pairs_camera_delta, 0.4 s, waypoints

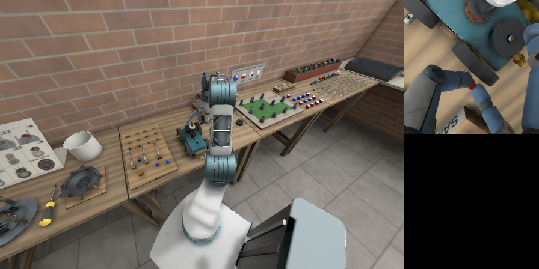R -8 -87 899, -18 74 65, -46 -65 61, 5, tips 0 -12 156, 97 0 156, 0 12 156, -97 0 156. Base. Head -54 46. Camera 1559, 0 -69 -72

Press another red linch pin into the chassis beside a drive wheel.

position x=+0 y=+6 z=+6 rotation rx=+0.4 ry=+0.3 rz=-0.1 grip=-5 thumb thumb_x=+0 thumb_y=+20 thumb_z=-13 index index_x=+0 index_y=+0 index_z=+0 middle middle_x=+0 middle_y=-32 middle_z=-24 ring ring_x=+0 ring_y=+0 ring_z=+0
